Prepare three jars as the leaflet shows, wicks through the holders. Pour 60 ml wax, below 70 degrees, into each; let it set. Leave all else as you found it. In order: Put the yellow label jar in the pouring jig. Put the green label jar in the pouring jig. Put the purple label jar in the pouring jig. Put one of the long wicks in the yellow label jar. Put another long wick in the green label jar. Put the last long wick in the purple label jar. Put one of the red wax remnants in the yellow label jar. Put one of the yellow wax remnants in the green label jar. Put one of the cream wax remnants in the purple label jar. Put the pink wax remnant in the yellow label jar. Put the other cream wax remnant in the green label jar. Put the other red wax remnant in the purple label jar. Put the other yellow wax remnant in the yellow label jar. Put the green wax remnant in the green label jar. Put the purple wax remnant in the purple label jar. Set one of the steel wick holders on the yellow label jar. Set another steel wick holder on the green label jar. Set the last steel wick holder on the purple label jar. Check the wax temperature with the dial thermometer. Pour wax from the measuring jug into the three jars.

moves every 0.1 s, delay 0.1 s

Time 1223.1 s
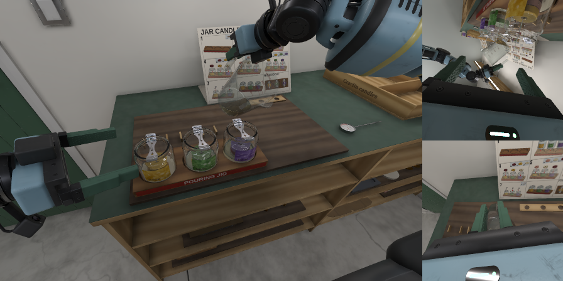C543 R516540377460556573588500548022e604528302 L460555304576524560438500579108e362537219 E484542

R524519512488504494500e498498501 L461496480e491525454
R528523513486505493500 L456495477500500500500
R529523514485505493500 L454494476
R530524514485505493500 L453494476
R530524514485506493500 L452493476
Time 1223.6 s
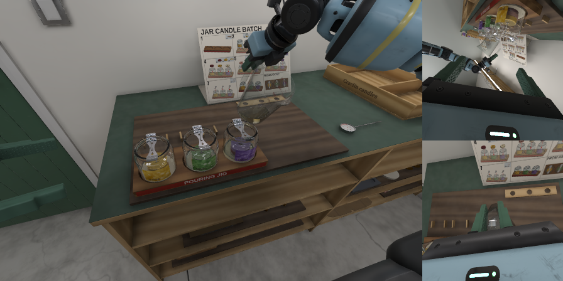C543 R530551383473576559591500541022e602527302 L438553293576524560438500579108e359545194 E484542

R530523513484506493500 L452493476
R529523512484505494500 L452494476
R530523513484505494500e480499508 L451494476
R530523513485505494500 L451494476
R525518511487505495500 L451494476
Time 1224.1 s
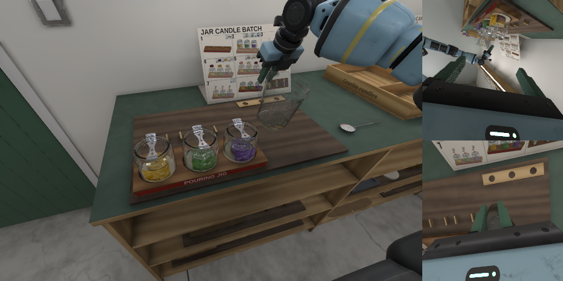C543 R546564391487592537595501532022e594528306 L411549279576524560438500579108e363542171 E484542

R519515507489504496500 L451495476e508499480
R511508504494502498500 L450495476e506502486
R504503501498501499500 L450495476
L451495476
L452495477
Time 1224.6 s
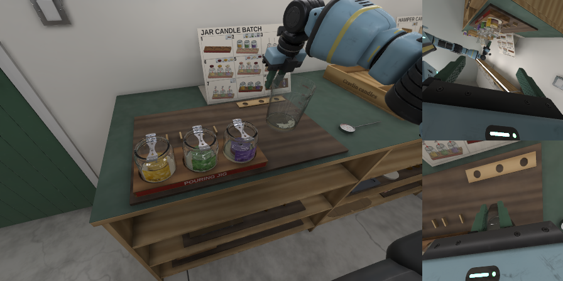C543 R553570394493596525596500528022e586530309 L385546266576524560438499579108e367541160 E484542

R500499500499500500500 L458496480
L467497485
L480499491
L492500497
L498500500499500500500
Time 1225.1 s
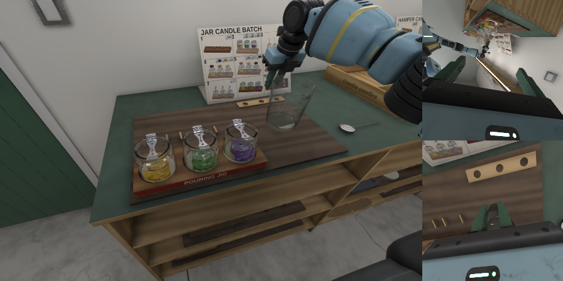C543 R553570394492597525596500528022e585530310 L368544258576524560438499579108e367541160 E484542

hold
L500501500
hold
hold
R500499499 L500501500
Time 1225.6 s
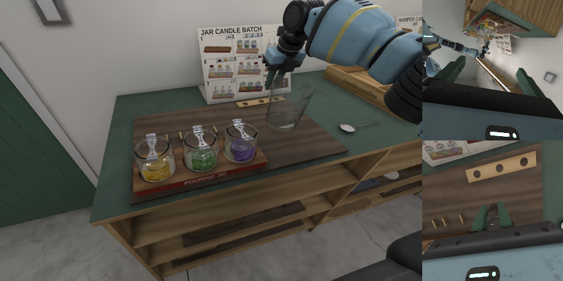C543 R553570394492596525596500528022e585530310 L368544258576524560438500579108e367541160 E484542

hold
hold
R500499499
hold
B500499500
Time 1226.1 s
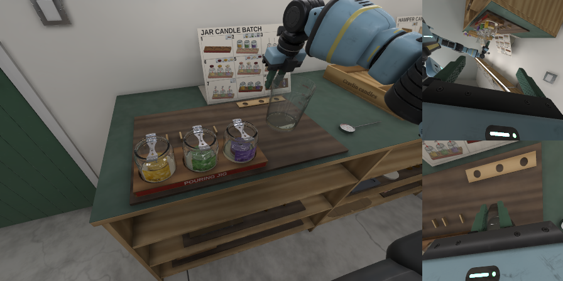C543 R553570393492596525596500528022e586530310 L368544258576524560438500579108e367541160 E484542

B501497500
B503493500
B505489500
R501500500498500500500 B506485500
R501500500 B507482500
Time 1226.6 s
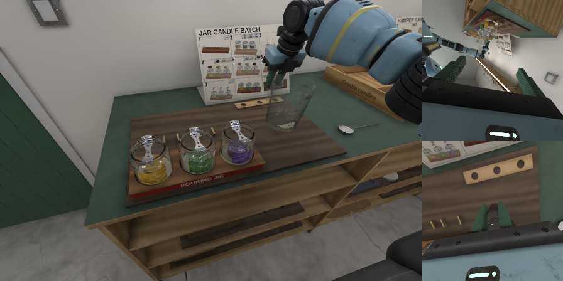C542 R555569396493597525596500527022e587529311 L369544260577524560438500579108e368540162 E484542

B509478500
B510475500
B511472500
B512469500
B513467500
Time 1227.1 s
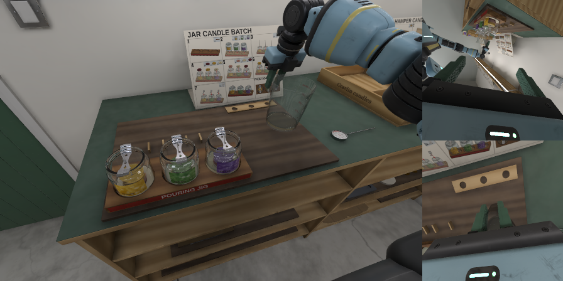C542 R558570397492597524596501528022e588530313 L373545262576524560438500579108e371541162 E484542

B514465501
B515464501
B516463500
B516462500
B515461500
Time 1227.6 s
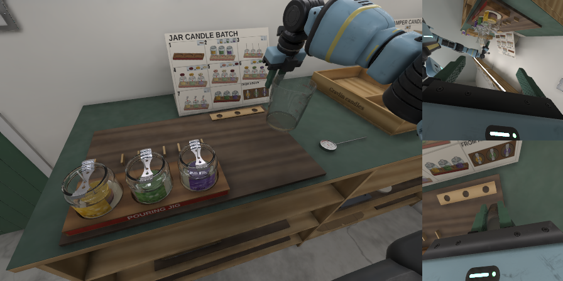C543 R555570396492597524596501528022e586530311 L371545259576524560438500578108e369541160 E484542

B515461500
B516461500
L500500500 B516462500
B515463500
B514465500
